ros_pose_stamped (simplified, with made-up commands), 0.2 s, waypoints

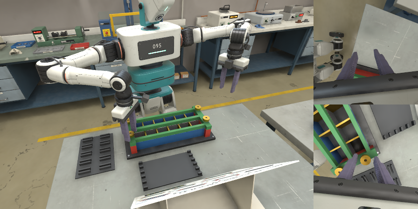R 430 -264 923, 0 0 -100, 71 -70 1, 50. L 407 275 992, 1 1 -100, 96 28 1, 50. Base. Camera 976 -356 1464, -75 31 -59, 41 91 -4
right_pose: {position: {x: 0.4303, y: -0.2639, z: 0.9228}, orientation: {x: 0.923, y: 0.384, z: 0.001, w: 0.003}}
right_gripper: {position: 0.0503}
left_pose: {position: {x: 0.4072, y: 0.2749, z: 0.9919}, orientation: {x: 0.598, y: 0.801, z: 0.005, w: 0.001}}
left_gripper: {position: 0.0503}
base: {forward: 0.0000, left: 0.0000, turn_left: 0.000}

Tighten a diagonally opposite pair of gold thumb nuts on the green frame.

right_pose: {position: {x: 0.4299, y: -0.2642, z: 0.9226}, orientation: {x: 0.818, y: 0.575, z: 0.002, w: 0.003}}
left_pose: {position: {x: 0.4058, y: 0.2262, z: 0.9918}, orientation: {x: 0.419, y: 0.908, z: 0.000, w: 0.002}}
